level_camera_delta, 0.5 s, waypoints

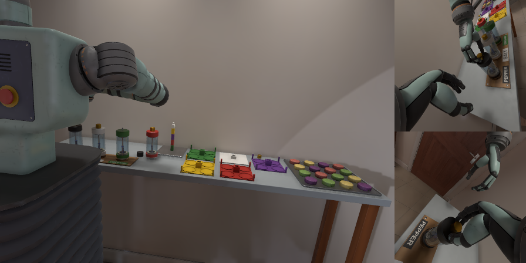R -524 238 961, 1 100 1, -94 1 35, 27, tips 13 19 104, 20 59 106, 5 59 105. L -671 197 968, 0 100 0, -72 0 -70, 33, tips 13 -17 104, 20 -62 105, 6 -62 105. Base. Camera 1244, 2 24 97, 100 -8 0

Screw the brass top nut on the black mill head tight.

R499499500498387500501t500500500m500500500 L499500500500499500499t500501500i500500500m500499500 B500500500
